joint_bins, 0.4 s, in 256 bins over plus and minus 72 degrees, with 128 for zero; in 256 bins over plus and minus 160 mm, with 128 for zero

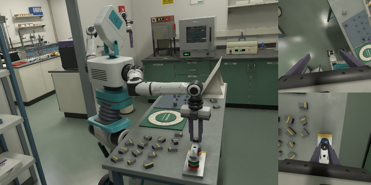R joints 88 140 -87 70 -89 93 -87, -84 -741 933, 1 1 -100, 30 -96 -1, 28. L joints 157 24 -137 67 -35 107 -154, 437 243 1277, 0 0 -100, 0 -100 0, 128. Torso joints 347. Base. Camera -918 -1236 1519, 66 67 -32, 69 -72 -10

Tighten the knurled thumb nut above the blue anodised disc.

129 128 128 128 126 129 180 36 128 128 128 128 128 128 128 255 129 128 128 128
